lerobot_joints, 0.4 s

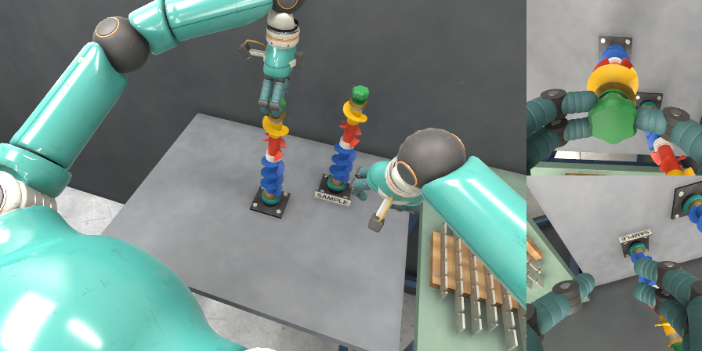R joints 131 97 -75 128 99 -74 -30, 485 -219 280, 46 20 -87, -10 98 17, 33, tips 0 -25 145, 12 25 147, -12 24 146. L joints 139 42 -78 64 110 -106 -110, 565 49 315, -1 1 -100, 97 24 -1, 26, tips 0 22 129, 12 -20 131, -12 -21 131. Torso joints 361. Base. Camera 16 -261 763, 59 36 -72, 55 -84 3
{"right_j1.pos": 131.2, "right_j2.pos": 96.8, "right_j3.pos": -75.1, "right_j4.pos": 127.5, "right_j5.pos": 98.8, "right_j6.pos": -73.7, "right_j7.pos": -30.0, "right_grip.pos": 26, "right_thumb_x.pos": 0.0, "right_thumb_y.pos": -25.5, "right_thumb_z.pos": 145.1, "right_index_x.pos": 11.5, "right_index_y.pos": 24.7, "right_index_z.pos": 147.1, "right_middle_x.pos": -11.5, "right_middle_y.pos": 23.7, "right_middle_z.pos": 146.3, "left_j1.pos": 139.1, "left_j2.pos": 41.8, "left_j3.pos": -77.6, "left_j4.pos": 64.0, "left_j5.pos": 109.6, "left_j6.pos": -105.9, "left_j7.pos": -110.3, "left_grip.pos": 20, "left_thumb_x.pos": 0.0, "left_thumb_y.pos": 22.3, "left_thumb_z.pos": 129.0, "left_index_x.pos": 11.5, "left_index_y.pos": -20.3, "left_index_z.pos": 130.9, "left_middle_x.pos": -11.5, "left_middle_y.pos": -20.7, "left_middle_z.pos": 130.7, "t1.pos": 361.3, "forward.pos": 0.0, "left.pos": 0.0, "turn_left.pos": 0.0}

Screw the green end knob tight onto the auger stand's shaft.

{"right_j1.pos": 131.2, "right_j2.pos": 96.8, "right_j3.pos": -75.1, "right_j4.pos": 127.4, "right_j5.pos": 98.9, "right_j6.pos": -73.8, "right_j7.pos": -30.2, "right_grip.pos": 26, "right_thumb_x.pos": 0.0, "right_thumb_y.pos": -25.5, "right_thumb_z.pos": 145.2, "right_index_x.pos": 11.5, "right_index_y.pos": 24.7, "right_index_z.pos": 147.0, "right_middle_x.pos": -11.5, "right_middle_y.pos": 23.5, "right_middle_z.pos": 146.5, "left_j1.pos": 137.9, "left_j2.pos": 40.7, "left_j3.pos": -74.5, "left_j4.pos": 62.9, "left_j5.pos": 106.9, "left_j6.pos": -107.9, "left_j7.pos": -159.0, "left_grip.pos": 9, "left_thumb_x.pos": 0.0, "left_thumb_y.pos": 14.5, "left_thumb_z.pos": 125.3, "left_index_x.pos": 11.5, "left_index_y.pos": -11.6, "left_index_z.pos": 127.2, "left_middle_x.pos": -11.5, "left_middle_y.pos": -11.9, "left_middle_z.pos": 127.0, "t1.pos": 360.5, "forward.pos": -0.1, "left.pos": -0.1, "turn_left.pos": 0.0}
